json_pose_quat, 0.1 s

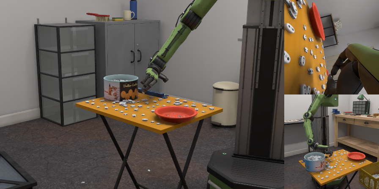R 340 -527 48, 61 -42 -67, 76 54 36, 4, tips 18 33 107, 19 59 108, 6 45 63, -10 43 56. Base. Camera 1883 18 444, -92 -32 -24, -33 94 1
{"arm": {"position": [0.340, -0.527, 0.048], "rotation": [0.405, 0.477, 0.779, -0.018], "gripper": 0.004, "thumb": [0.018, 0.033, 0.107], "index": [0.019, 0.059, 0.108], "middle": [0.006, 0.045, 0.063], "ring": [-0.010, 0.043, 0.056]}, "base": [0.000, 0.000, 0.000]}

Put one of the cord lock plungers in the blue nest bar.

{"arm": {"position": [0.323, -0.521, 0.051], "rotation": [0.448, 0.422, 0.788, -0.030], "gripper": 0.000, "thumb": [0.018, 0.038, 0.105], "index": [0.019, 0.054, 0.105], "ring": [-0.010, 0.043, 0.057]}}
